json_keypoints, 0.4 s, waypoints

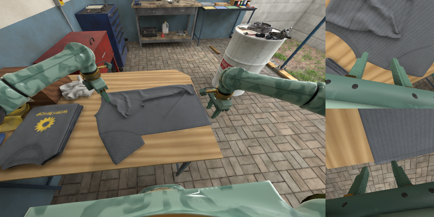R 453 -287 907, 1 2 -100, 100 7 1, 50. L 555 253 961, -1 0 -100, -79 -62 1, 50. Base. Head -5 52. Camera 143 -7 1361, 61 -5 -79, -9 -100 0
{"right": {"points": [452.0, -289.3, 1026.5, 417.8, -289.5, 906.2, 487.9, -284.9, 906.8]}, "left": {"points": [556.5, 252.8, 1080.7, 527.4, 231.1, 961.0, 582.8, 274.6, 960.4]}, "base": [0.0, 0.0, 0.000], "head": [-0.089, 0.908]}

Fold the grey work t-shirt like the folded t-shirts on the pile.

{"right": {"points": [453.1, -288.1, 1016.1, 421.9, -288.1, 895.9, 486.0, -283.9, 896.4]}, "left": {"points": [508.5, 242.8, 1067.6, 479.3, 224.8, 947.9, 534.8, 261.2, 947.3]}, "base": [0.2, 0.1, 0.000]}
